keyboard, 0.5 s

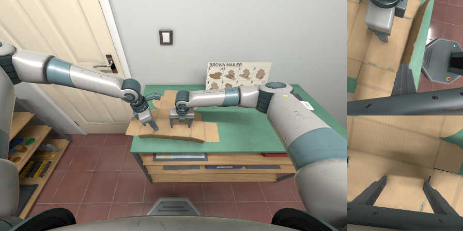R 45 651 462, 0 99 14, 100 0 0, 100. L -93 547 369, 26 97 0, 33 -9 -94, 0. Base. Head 0 50. Camera 667, 0 77 64, 100 0 0

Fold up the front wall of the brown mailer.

R> r10 w11 e5 L> d17 f8 s31 i2 e18 j10
